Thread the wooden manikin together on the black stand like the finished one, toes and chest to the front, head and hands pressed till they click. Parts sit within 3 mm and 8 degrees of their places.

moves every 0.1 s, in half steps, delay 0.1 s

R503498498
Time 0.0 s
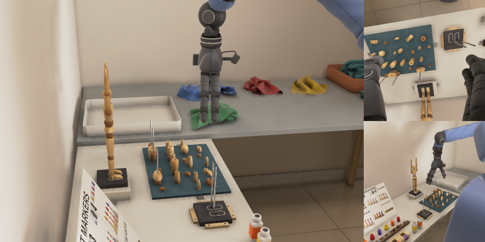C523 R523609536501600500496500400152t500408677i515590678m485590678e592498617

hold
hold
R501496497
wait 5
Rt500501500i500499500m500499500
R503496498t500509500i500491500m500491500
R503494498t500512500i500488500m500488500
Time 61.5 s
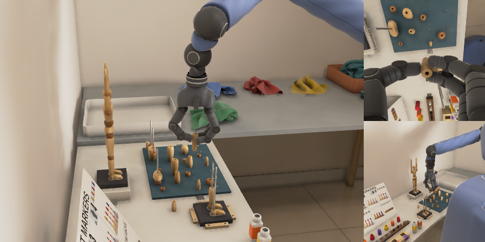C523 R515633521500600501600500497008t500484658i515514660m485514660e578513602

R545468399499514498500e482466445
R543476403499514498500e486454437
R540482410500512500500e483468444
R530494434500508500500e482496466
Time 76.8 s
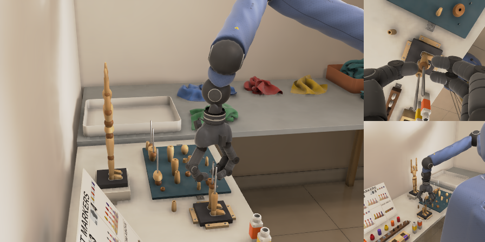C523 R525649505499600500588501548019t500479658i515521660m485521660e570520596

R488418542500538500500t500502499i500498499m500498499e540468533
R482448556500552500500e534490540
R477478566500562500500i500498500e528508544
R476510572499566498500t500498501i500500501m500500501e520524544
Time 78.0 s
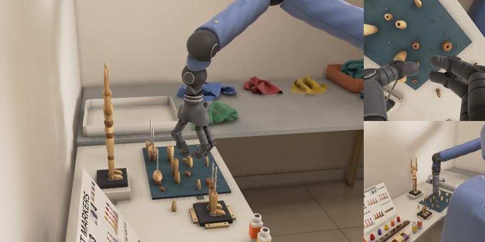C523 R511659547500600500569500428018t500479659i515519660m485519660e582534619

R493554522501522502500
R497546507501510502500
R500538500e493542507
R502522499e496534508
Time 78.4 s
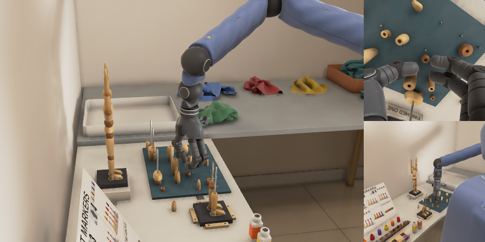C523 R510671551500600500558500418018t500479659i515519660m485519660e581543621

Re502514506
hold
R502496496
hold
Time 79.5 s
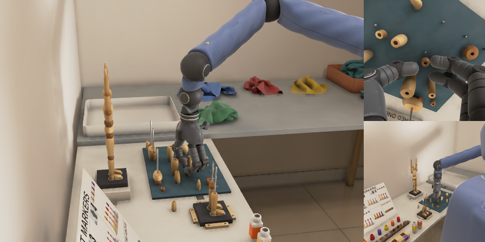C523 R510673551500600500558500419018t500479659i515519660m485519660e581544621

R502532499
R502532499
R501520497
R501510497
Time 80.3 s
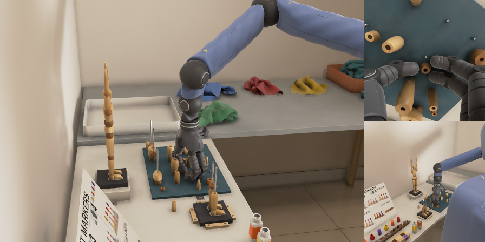C523 R510680551500600500558500419014t500481658i515518659m485518660e579549621

Rt500503501i500496501m500496501
Rt500498501i500496501m500499501
Rt500500499i500500499m500500499
Rt500501498i500500499m500499499
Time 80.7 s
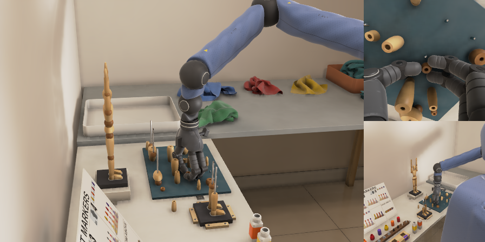C523 R510680551500600500558500419009t500483659i515514660m485515660e579548621

hold
Rt500503499i500499500m500498500
Rt500502500
hold
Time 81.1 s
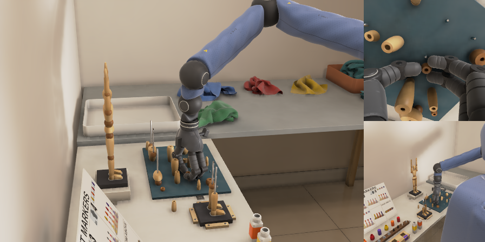C523 R510680551500600500558500419009t500484657i515515659m485515659e579549621

hold
R502490499
R502478499
R502460496i500498500
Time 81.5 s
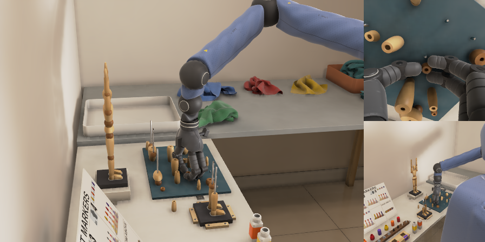C523 R510679552500600500558500419008t500484658i515514659m485514659e580548622

R503442491500498500500t500502500m500498500e505470497
R508422480500494500500e507454493
R511406466500490500500i500498499e507446488
R515406451502486499500t500502499i500497499m500498499e501446480
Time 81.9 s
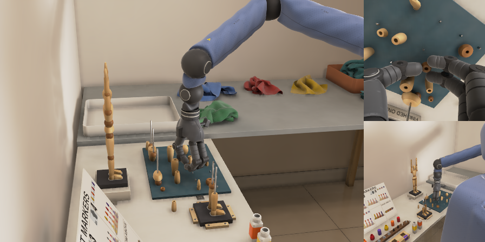C523 R511665549499600500561500420006t500485658i515514660m485513660e582538621

R521410438502482499500e495446472
R523420424501478497500
R526428414499474498500m500498499e486438451
R529440408500472500500e487422439
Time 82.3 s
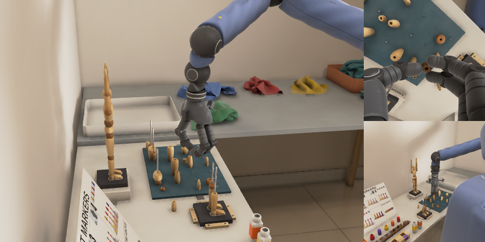C523 R515647535500600500572500430006t500485658i515513660m485513660e580524612

R531448404500470500500e483436436
R532456398501470497500
R531464399499468498500
R530476402500470500500
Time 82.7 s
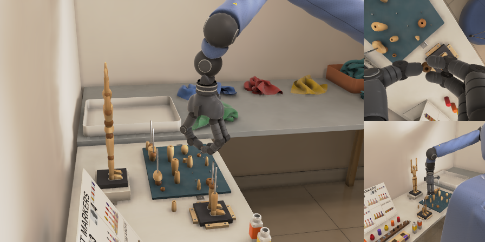C523 R521637514500600500585501448006t500485658i515513660m485513660e576513598

R530484405500472500500
R523498427499478498500e476494454
R515508451499486498500
R509508477
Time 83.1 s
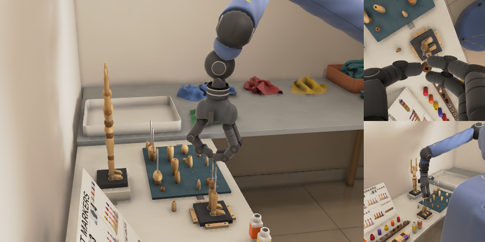C523 R526635496500600501594500465006t500485658i515513660m485513660e570511587

R503502493498498501500
hold
hold
R502504499
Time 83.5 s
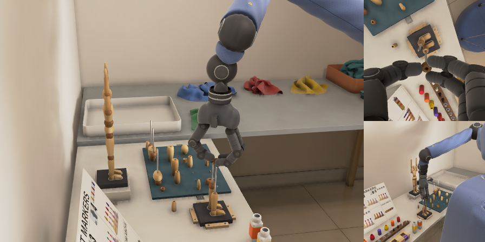C523 R527636495499600500594501467006t500485658i515513660m485513660e570511587

R499512498
R499514498
R502512499
R503516498
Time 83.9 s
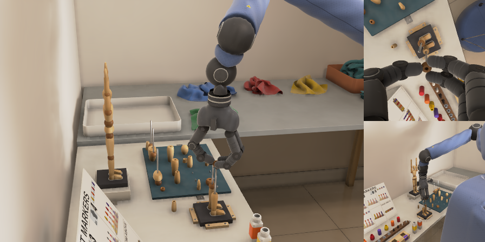C523 R526638495499600500594500467006t500485658i515513660m485513660e569513587

R502522499
R501534497
R502544499
R502550499
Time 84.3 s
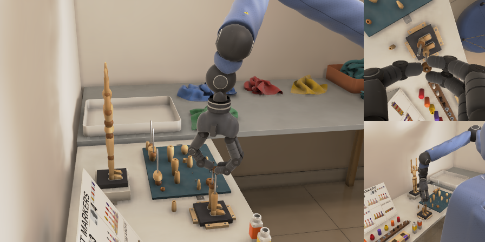C523 R527645495499600500594500467005t500485657i515513660m485513660e566518587

R502550499500500500500e483532497
R502546499
R502540499
R502530499
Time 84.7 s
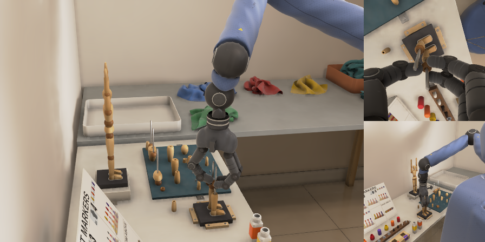C523 R527655495500600500594500466005t500486657i515513660m485513660e563524587

R502518499
R502508499
Rt500501500
Ri500499500m500499500
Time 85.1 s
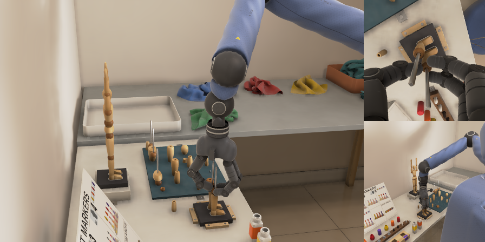C523 R527659495500600500594500467005t500485657i515513660m485513660e562526586

Rt500499500i500501500m500501500
Rt500498500i500502500m500502500
Rt500496500i500504500m500504500
Rt500495500i500505500m500505500
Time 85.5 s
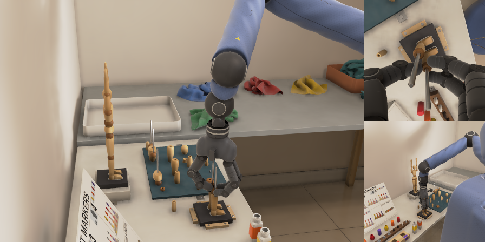C523 R527660495500600500594500466008t500484658i515514660m485515660e562527587

Rt500497500
hold
Rt500499500
Rt500499501i500501500
hold
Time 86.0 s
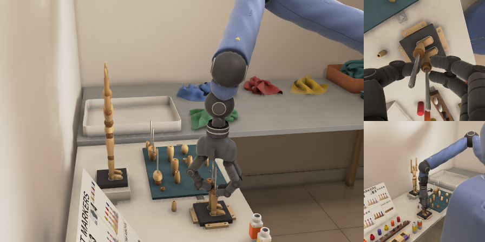C523 R527659495500600500594500467017t500479659i515519660m485519660e562526587

Rt500499501
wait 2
R501476497
R501452497
R502424496e522454504
R503410498e528444503
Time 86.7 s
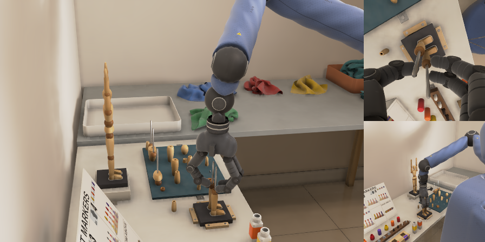C523 R527653495500600500594500466018t500479659i515519660m485519660e565521587

R502412499e529448504
R499430503t500496500i500504500m500504500
R489456520t500495500i500505500m500505500
R479478541m500505500
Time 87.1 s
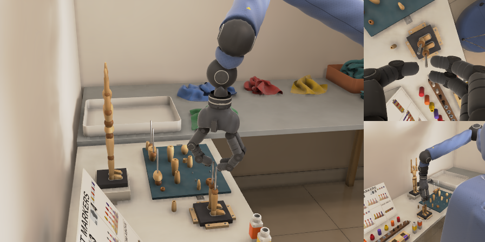C523 R526636496499600499594501467021t500477659i515521660m485521660e571512589

R466502564
R457518582
R455532591e516522545
R455536591
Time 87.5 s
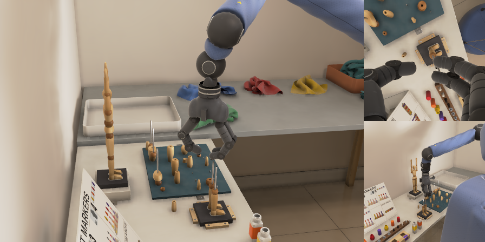C523 R518638511500600499594500466028t500474659i515524660m485524660e575515598

R455540591503500501500
R456544588
R455548586
R458548584
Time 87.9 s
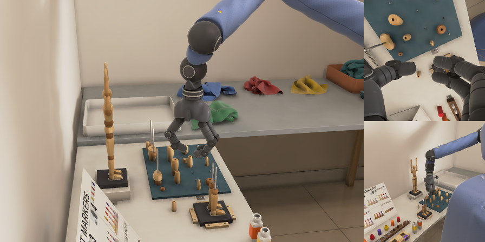C523 R509648531501600500594499467028t500474659i515524660m485524660e577522607

R460550580e502534525
R465548572e501532519
R473540552e496530512
R484532533501498502500e496526508
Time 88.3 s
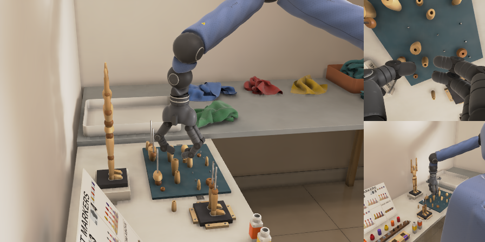C523 R500659548501600500594499467028t500474659i515524660m485524660e577528611

R493516514
R499504503501500502500
R502496496
R502496496
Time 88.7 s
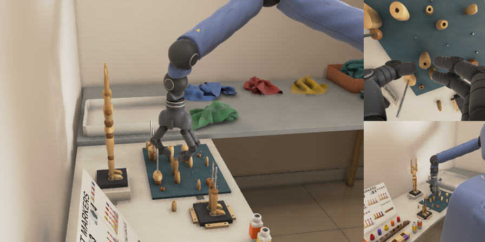C523 R499663552500600500594500467028t500474659i515524660m485525660e577530612

hold
hold
R501510497
R500524500
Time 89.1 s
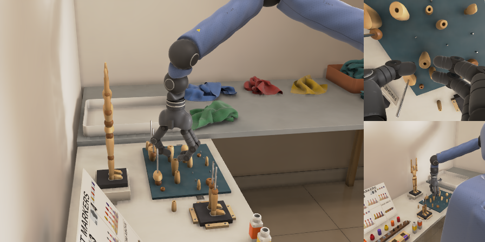C523 R499663552500600500594500467028t500474659i515524660m485525660e577530612

R500532500
R500530500
R501522497
R501514497
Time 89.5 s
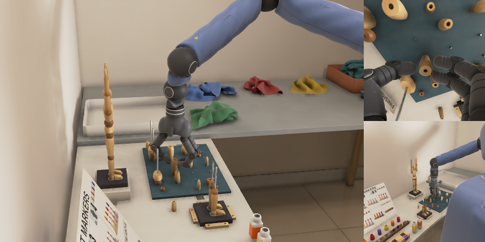C523 R498670552500600500594500467028t500474659i515524660m485525660e575534612

hold
R503500498
Rt500506500i500496500m500496500
Ri500495500m500495500
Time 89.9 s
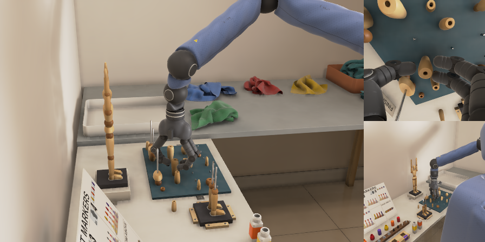C523 R498671552500600500594500467026t500475659i515524660m485524660e575535612

Rt500506500m500495500
Ri500495500m500495500
Rt500502500i500495500m500495500
Rt500498500i500499500m500499500
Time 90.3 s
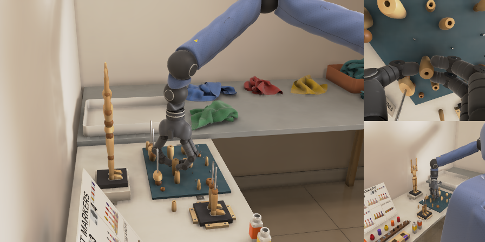C523 R498671552500600500594500467016t500480659i515518660m485518661e575535612

Rt500500498i500500499m500499499
Rt500502497i500499498m500499498
Rt500504497i500498498m500498498
hold
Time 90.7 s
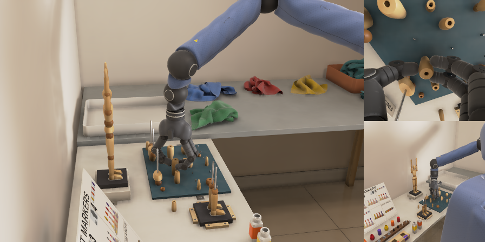C523 R498671552500600500594500467016t500480657i515518659m485518659e575535612

Rt500504499i500497499m500497499
hold
hold
R502486499i500496499m500497499
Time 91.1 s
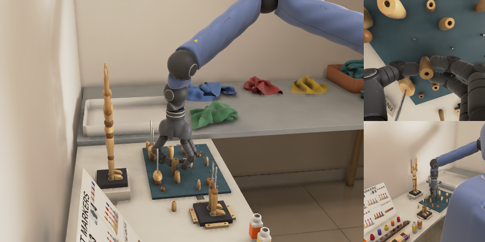C523 R498671552500600500594500467014t500481657i515518659m485518659e575535612

R501476497
R505462489
R511448478e505472494
R521434457e505460487
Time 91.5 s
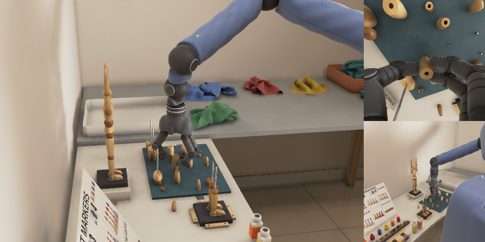C523 R499664550500600500594500467014t500481658i515518659m485517659e577531612

R532426437e505458482
R539424425e501460477
R540428420e498464475
R540430417e497462471
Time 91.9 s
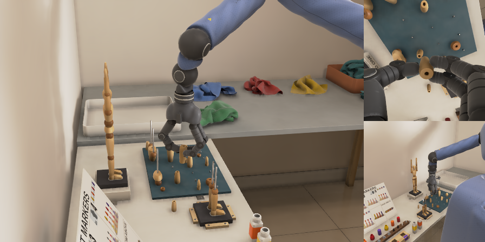C523 R507648535499600500594501467014t500481658i515518659m485517659e578521607

R542434416e495464467
R544436412e494466466
R545440414e491468462
R544444412e492468460
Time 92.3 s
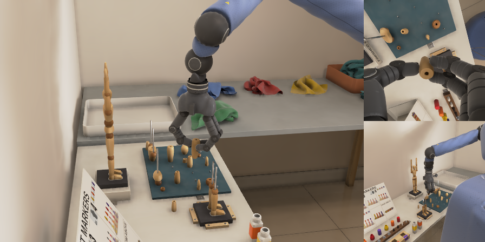C523 R516635517499600501594501467014t500481658i515518659m485517659e577512599

R546448408e489470455
R544458412e487476456
R539472423
R528494445
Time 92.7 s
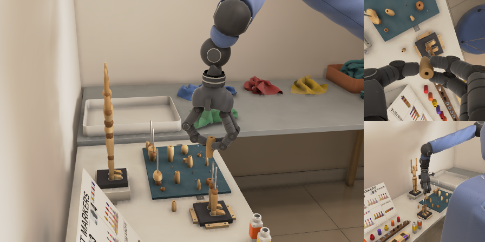C523 R525626499499600501594501467014t500481658i515518659m485517659e574505589

R518510466
R508510483
R503502493
hold
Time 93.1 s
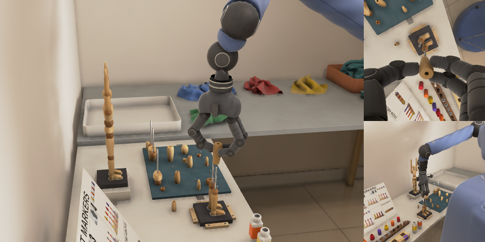C523 R527628494500600500594500467014t500481658i515518659m485517659e572507587

hold
R502500499501500497500
R499504498503500493500
R499508498502500492500
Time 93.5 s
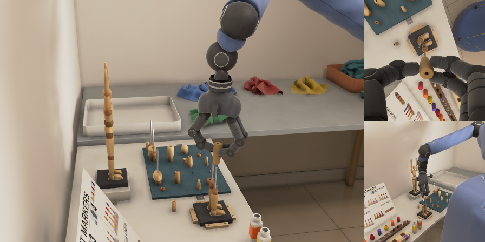C523 R527628495502600501594498467014t500481658i515518659m485517659e572507586

R502510499501500494500
R502510499
R503512498
R502518496
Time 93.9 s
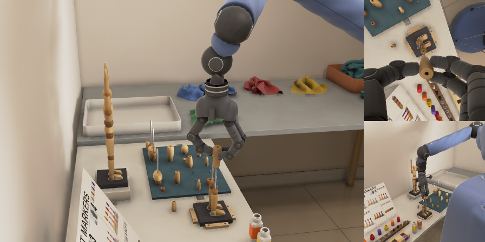C523 R527631495505600501594496467014t500481658i515518659m485517659e570509585

R501526497
R501538497
R502550499e483528497
R502554499
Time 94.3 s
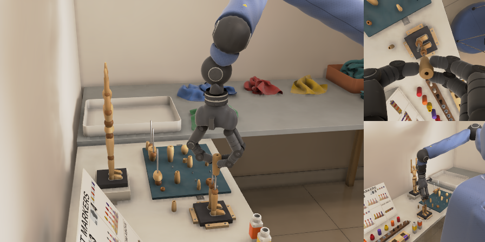C523 R527640495505600501594496467014t500481658i515518660m485517659e567514585

R502550496
R502536499
R502520499
R503508498
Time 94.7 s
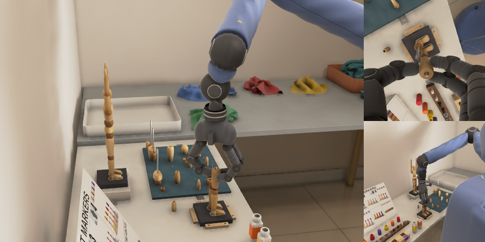C523 R527648495505600501594496467014t500481658i515518660m485517659e564519584

R502502496t500502499
Rt500501500i500499500m500499500
Rt500499500i500501500m500501500
Rt500498500i500502500m500502500
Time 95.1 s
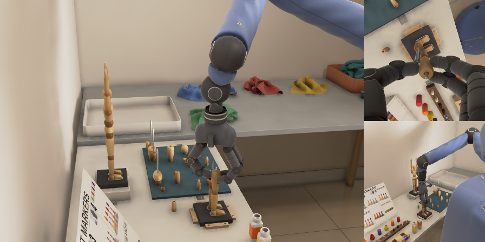C523 R527649495505600501594496467016t500480658i515518660m485518660e564519584

Rt500497500i500504500m500504500
Rt500496500i500505500m500505500
Rt500495500i500505500m500505500
Rt500497500
hold
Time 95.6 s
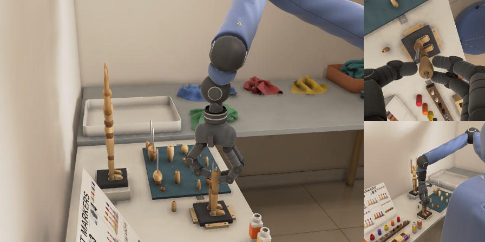C523 R527649495505600501594496467026t500475658i515523660m485523660e564519584

hold
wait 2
R502478499
R502456499
R501446502
